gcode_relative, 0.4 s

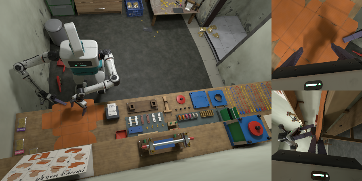R 450 -182 762, 47 88 0, 0 0 -100, 7. L 529 -57 800, 32 -29 -90, -67 -74 0, 128. Base. Camera 969 289 2326, -37 13 -92, 10 99 10

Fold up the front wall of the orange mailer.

T1 G91 G1 X-0.9 Y-0.1 Z0.2 A-0.1 B0.2 C0.0 S0.2
T2 G91 G1 X0.3 Y0.7 Z0.6 A-0.3 B0.1 C0.0 S128.0
